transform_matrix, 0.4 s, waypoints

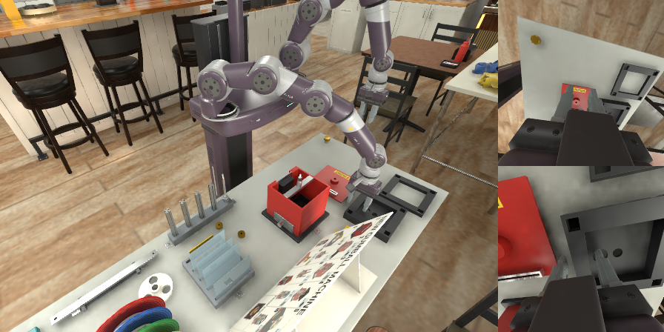R 503 83 24, 0 0 -100, 100 5 0, 53. L 354 313 234, 0 0 -100, 100 5 0, 30. Base. Camera 722 -656 772, -57 51 -64, 68 73 -2
right matrix: -0.051 0.999 0.000 0.503 0.999 0.051 0.000 0.083 0.000 0.000 -1.000 0.024; gripper: 0.053
left matrix: -0.045 0.999 0.002 0.354 0.999 0.045 0.001 0.313 0.001 0.002 -1.000 0.234; gripper: 0.030
base: 0.000 0.000 0.000

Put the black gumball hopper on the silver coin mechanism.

right matrix: -0.051 0.999 -0.001 0.503 0.999 0.051 -0.001 0.084 -0.001 -0.001 -1.000 0.024; gripper: 0.017
left matrix: -0.045 0.999 0.002 0.354 0.999 0.045 0.001 0.313 0.001 0.002 -1.000 0.235
